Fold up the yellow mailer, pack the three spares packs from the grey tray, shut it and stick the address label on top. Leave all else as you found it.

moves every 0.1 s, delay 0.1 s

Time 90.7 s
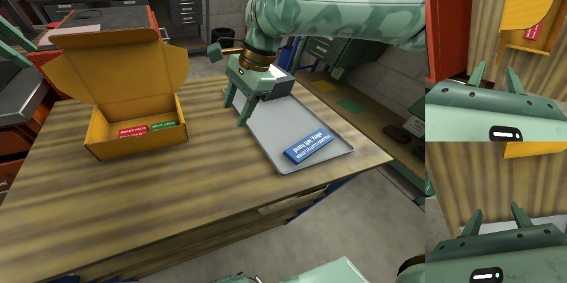C550 R518570329480598495458496591063e598517308 L398538344514595529527525407045e391519264 E484550

R571504482498493498500
R569506484498494498500
R561510489498496499500
R554515495498497499500
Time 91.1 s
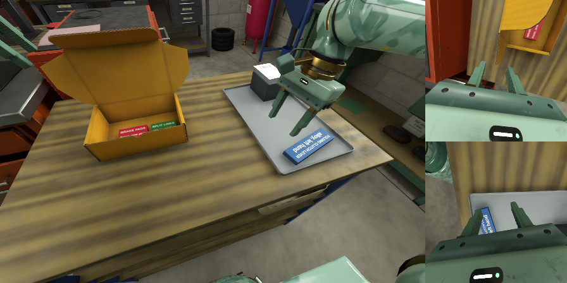C550 R548571322481598491450498586063e620525290 L398538344514595529527525407045e391519264 E484550

R544520502
R537523506
R527520506
R518514504
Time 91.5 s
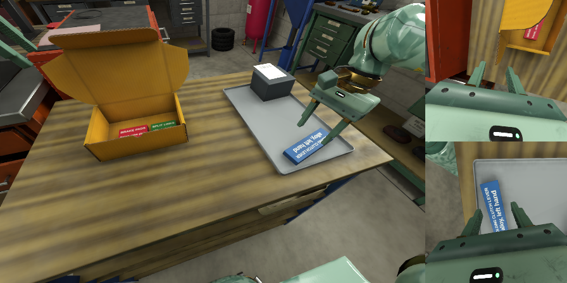C550 R568579322482598489447500585063e629533278 L398538344514595529527525407045e391519264 E484550

R509507502
hold
hold
hold
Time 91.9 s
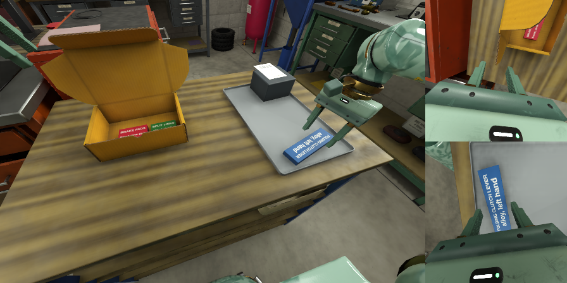C550 R573583323482598489447500585063e631534275 L398538344514595529527525407045e391519264 E484550

R500506500500500500505
R499513500
R499517499500499500500
R498517499
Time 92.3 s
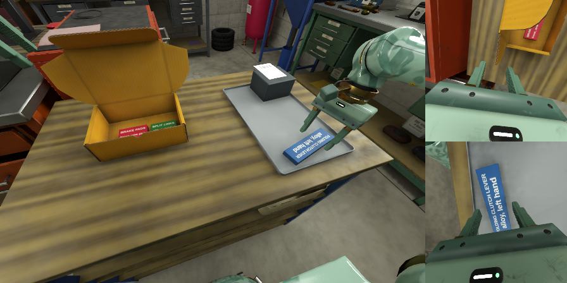C550 R572587323482598489447500585068e631535276 L398538344514595529527525407045e391519264 E484550

R499515500
R499511500
R500506499
hold
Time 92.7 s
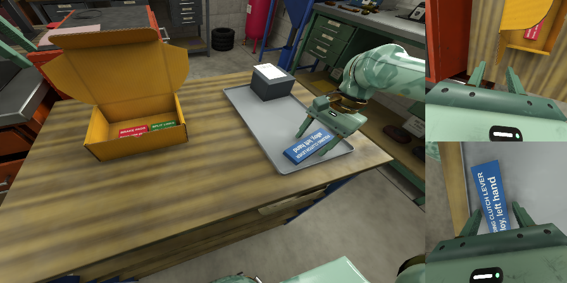C550 R572593323483598489446500584068e630536276 L398538344514595529527525407045e391519264 E484550

hold
R500499500500500500477
hold
hold
hold
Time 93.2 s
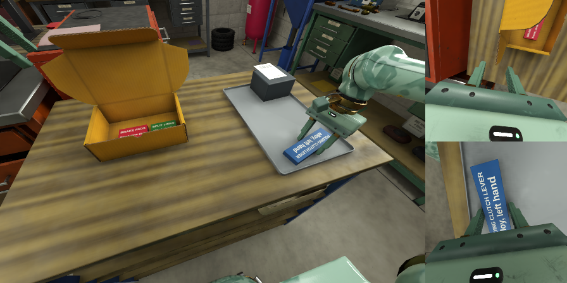C550 R572593323483598489446500584047e630536276 L398538344514595529527525407045e391519264 E484550

hold
R500499499500500500496
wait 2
R500488500
R498476500
R487468501501501500500
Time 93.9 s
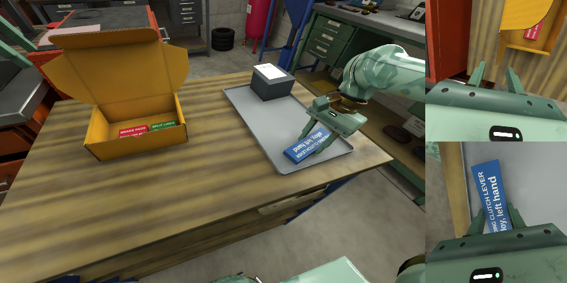C550 R572591323482598489446500584047e630535276 L398538344514595529527525407045e391519264 E484550

R472466503501503500500
R453472505501505500500e481480531
R439481506501506501500e473476538
R433485507502507502500e464476541
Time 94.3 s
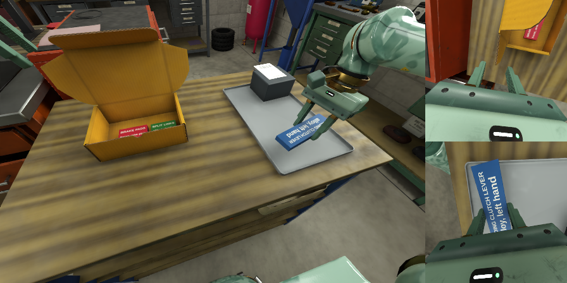C550 R560579325482598491450499587047e625530284 L398538344514595529527525407045e391520264 E484550

R432487507502508502500e458478540
R431486507502508502500e454478537
R430486507502508502500e449479534
R431487507502507502500e446481529
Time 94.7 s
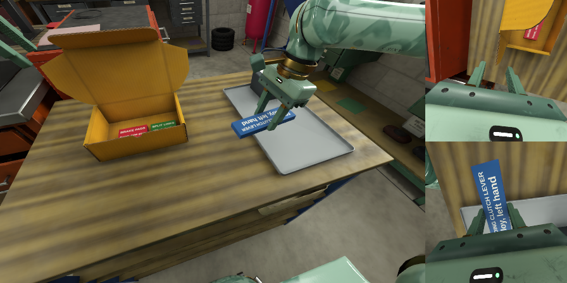C550 R531572328481598495460496592047e608520301 L398537344514595529527525407045e391519264 E484550

R431488507502507502500
R430490507502506502500
R430493508501504501500
R430496508
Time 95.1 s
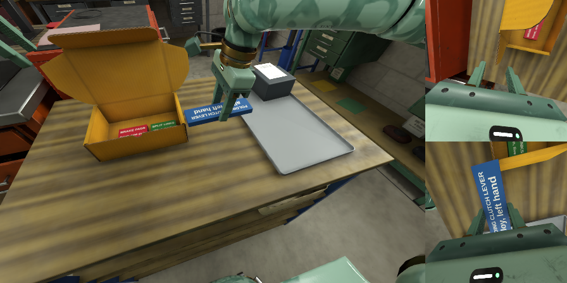C550 R501567331479598500470494595047e582512313 L398537344514595529527525407045e391519264 E484550

R429498508
R430499508e430504500
R433502508e431507494
R443511507e441513491
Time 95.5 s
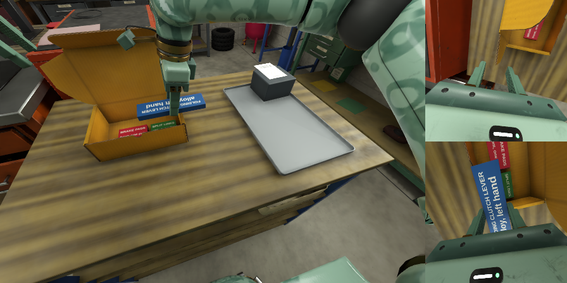C550 R471566335480598499471495596047e552512315 L398537344514595529527525407045e391519264 E484550

R455521505
R474530503
R489536501
R498531501
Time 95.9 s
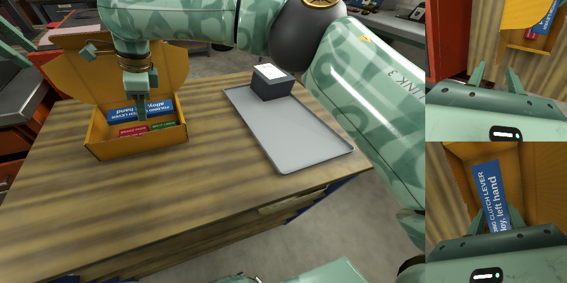C550 R451575337479598500471494596047e531519312 L398538344514595529527525407045e391519264 E484550

R500524501
R500518500
R500514499
R500508499
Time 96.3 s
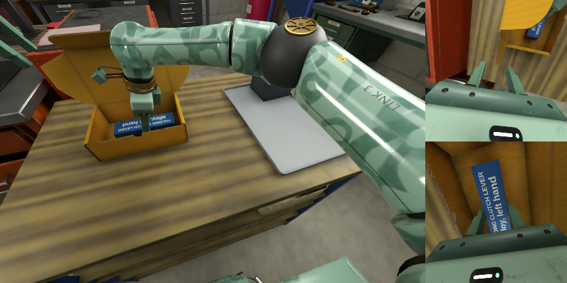C550 R450586337479598501471493596047e530526313 L398538344514595529527525407045e391519264 E484550

R501502500
hold
hold
R500499499500500501510
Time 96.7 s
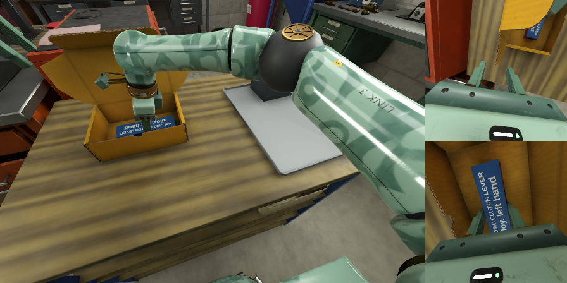C550 R451589337479598501471493596047e530527314 L398538344514595529527525407045e391519264 E484550

R500499499500500501509
R501499499500500500500
hold
R500498500
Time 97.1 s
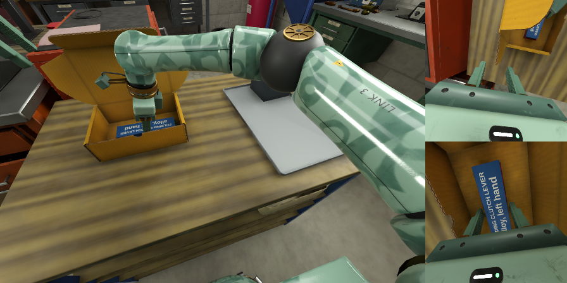C550 R451589337478598500471493596056e531527314 L398538344514595529527525407045e391519264 E484550

R501489500
R502477500e501484498
R503464500
R506455500500500500489
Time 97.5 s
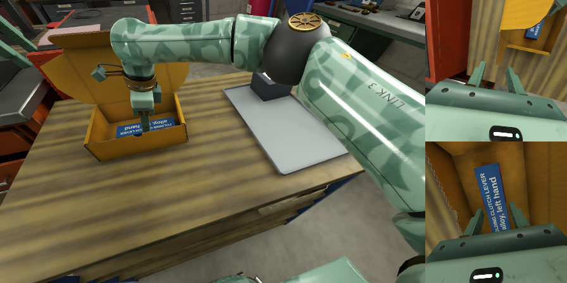C550 R451582338478598501471493596056e531524313 L398538344514595529527525407045e391519264 E484550

R521460504502500501500
R538471507504501501500
R550481511506501501500
R555488512506500502500e558486505
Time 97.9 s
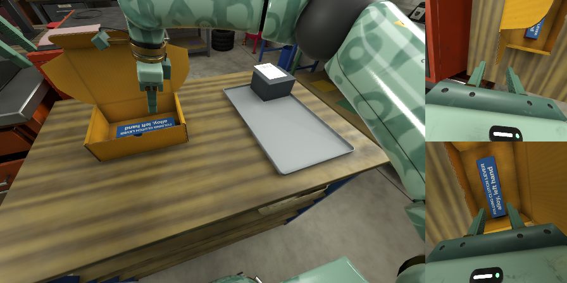C550 R462567340477597505472488595045e541514314 L398538344514595529527525407045e391519264 E484550

R554487514506500502500e557490501
R549481517505501501500e548492497
R533468521503501500500
R517456524501500500500
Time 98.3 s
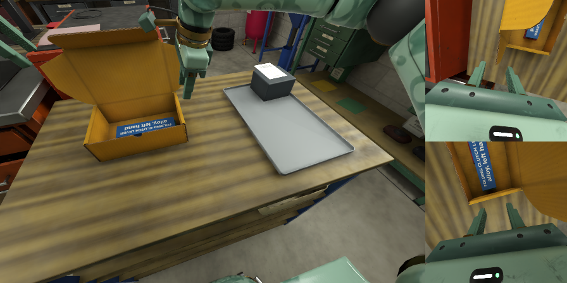C550 R484559347474596513474480594045e564510315 L398537344514595529527525407045e391519264 E484550

R506454528
R500459531501500500500
R495472531502499500500
R492485530503498501500
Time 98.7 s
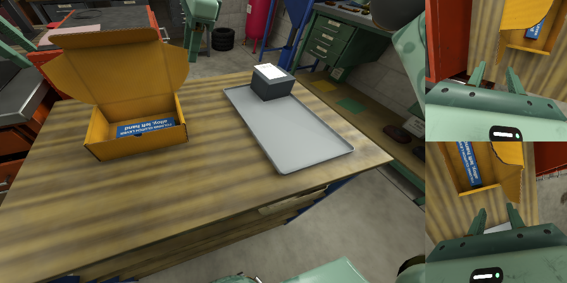C550 R486541360474595514473479594045e561505313 L398538344514595529527525407045e391519264 E484550

R493494526
R494497519
R497499509502500500500
hold
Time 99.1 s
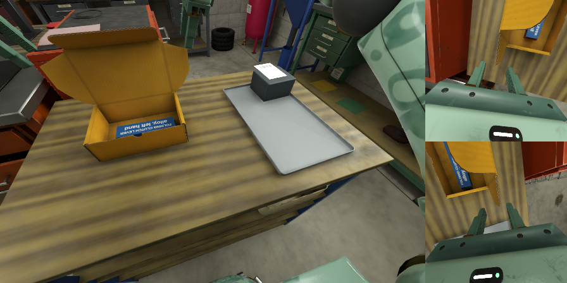C550 R483538369473595515472477593045e549506313 L398538344514595529527525407045e391519264 E484550

hold
hold
R498506501 L502506501
R496513502 L503512502
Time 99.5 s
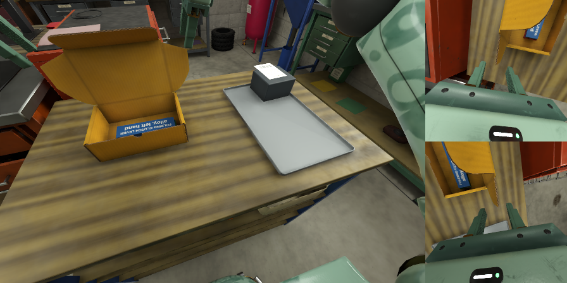C550 R483539370473595517472476593045e549506313 L398538344514595529527525407045e391519264 E484550

R494518502 L504516503499499500500
R494518503 L505516504
R496515502 L505514503
R498511500e501502501 L504510500
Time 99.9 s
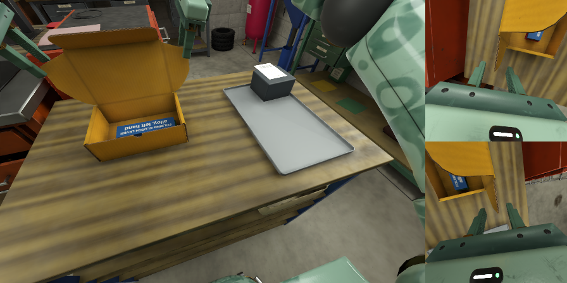C550 R481546371473595516472476593045e548510314 L399545346513595528528524407045e391523265 E484550

R501505493 L503506493
R503501487500500500477 L504502487500499499476
R505500485 L505500485
R505501487500500500467 L505500487500500500460
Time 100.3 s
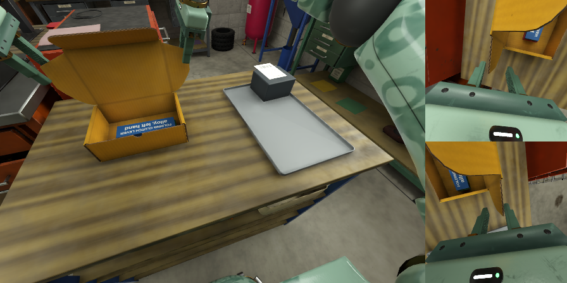C550 R481549368473595517472476593022e551510315 L401547343514595529529524407045e388526262 E484550

R503501492 L503500492500501500460
L501500497500500500460
L500499499500500500460
hold
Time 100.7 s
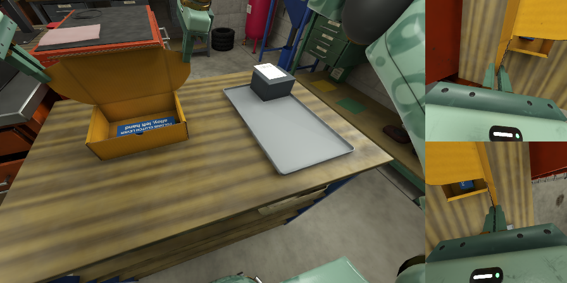C550 R482549365473595516472476593002e555509315 L402548340514595529528524407002e385526259 E484550

hold
R500499498500502501500 L501499498500498499500
R500501492499512504500 L504500493501487497500
R501503486499524506500 L507502488502476494500
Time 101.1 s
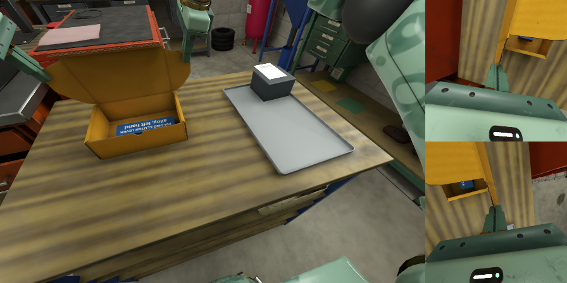C550 R482549365473595517475476594002e555509315 L402548339513595529532524408002e385526259 E484550

R500503482498530508500 L510502486502470493500
R499503481497531508500e512482492 L511502486502469492500
R497503482497531508500 L513503488501468492500e491493484
R495503483497531507500 L513502490501468491500
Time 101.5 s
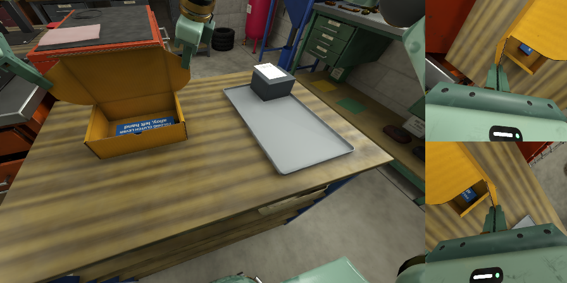C550 R483551358472592527521478595002e563504313 L405549334508592538570522432002e379527251 E484550

R493503484497532508500 L514501491501467492500
R491503486497531508500 L515501493501468492500
R490502487497531508500 L516501495502468492500
R489502488497532507500 L516500497502468492500
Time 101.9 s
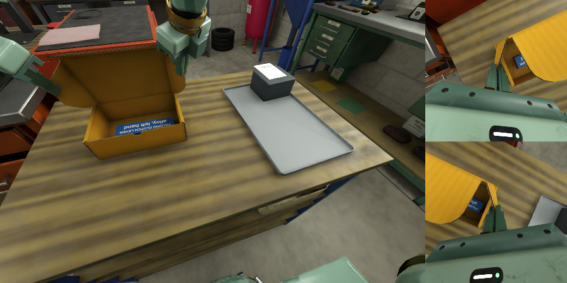C550 R480552353477590536565487575002e561496309 L411551331499590543595514474002e377524248 E484550

R488501489498532507500 L516500498502468492500
R487501491498532507500 L515499500502468492500
R487501493498530507500e475494491 L514499501502470492500
R488502494499526507500e479498494 L513500501503473493500
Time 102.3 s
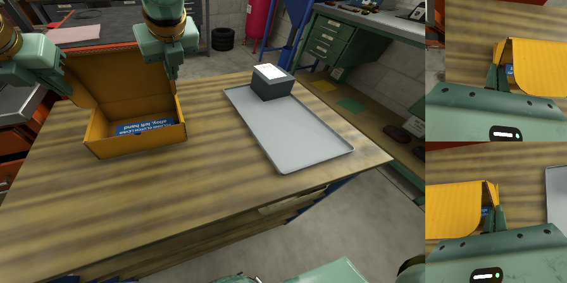C550 R474552349486590541593498537002e551489303 L418551331489589544598502519002e380518251 E484550

R494507492505516506500e491496495 L509505498506481497500
R501511490510506505500e504497499 L505507493509493501500
R504514489512501505500e509500502 L503510489511498503500
R504515489513501504500e506502503 L502511489512499503500
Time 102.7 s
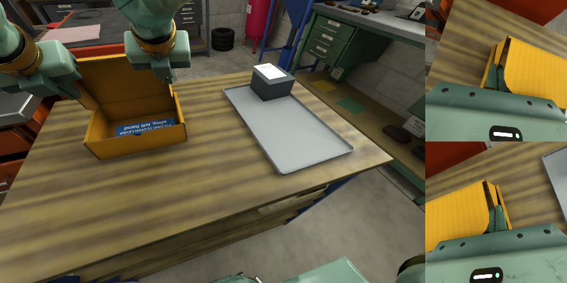C550 R472554346487584553598504518002e547487301 L421553329481583552592496539002e381517251 E484550

R504516490513501504500e503504504 L502512490512500503500
R504516491512501504500e500506505 L502512490512500503500
R504516492512500504500e495505503 L503513490512499503500
R504517492512501504500e492504502 L503513491512500503500
